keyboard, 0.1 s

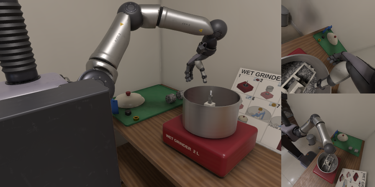R 207 252 736, 10 99 -14, -55 17 82, 72, tips 12 -3 104, 18 82 106, 3 82 106, -11 82 102. Base. Camera 532, -2 38 93, 100 6 0

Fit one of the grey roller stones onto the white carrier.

> x1 B 23 -7 0.0
